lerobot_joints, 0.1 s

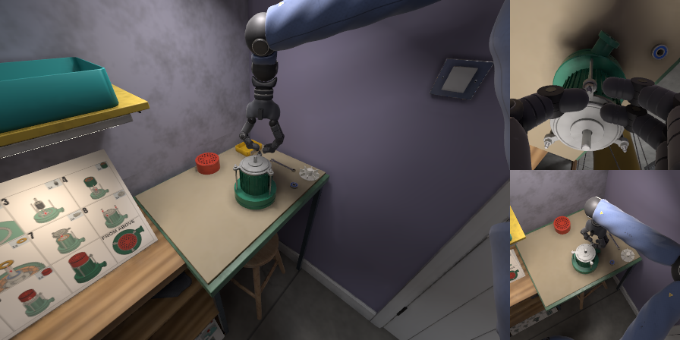R joints 132 25 -127 101 -66 40 -88, 743 -128 171, -12 4 -99, -36 -93 0, 12, tips 0 -18 158, 15 17 160, -15 17 160. Torso joints 524. Base. Head -8 36. Camera 142 -17 534, 80 -12 -60, -15 -99 0
{"j1.pos": 131.6, "j2.pos": 25.2, "j3.pos": -126.9, "j4.pos": 101.3, "j5.pos": -66.2, "j6.pos": 40.0, "j7.pos": -88.0, "grip.pos": 8, "thumb_x.pos": 0.0, "thumb_y.pos": -18.0, "thumb_z.pos": 158.3, "index_x.pos": 15.2, "index_y.pos": 16.7, "index_z.pos": 159.8, "middle_x.pos": -15.2, "middle_y.pos": 16.6, "middle_z.pos": 160.0, "t1.pos": 523.6, "forward.pos": 0.0, "left.pos": 0.0, "turn_left.pos": 0.0, "pan.pos": -8.4, "tilt.pos": 36.2}

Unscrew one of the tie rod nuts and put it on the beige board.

{"j1.pos": 130.3, "j2.pos": 25.7, "j3.pos": -124.8, "j4.pos": 100.4, "j5.pos": -69.0, "j6.pos": 39.9, "j7.pos": -66.6, "grip.pos": 8, "thumb_x.pos": 0.0, "thumb_y.pos": -17.9, "thumb_z.pos": 158.4, "index_x.pos": 15.2, "index_y.pos": 16.6, "index_z.pos": 159.9, "middle_x.pos": -15.2, "middle_y.pos": 16.8, "middle_z.pos": 160.0, "t1.pos": 522.3, "forward.pos": 0.1, "left.pos": 0.0, "turn_left.pos": 0.0, "pan.pos": -8.3, "tilt.pos": 36.2}
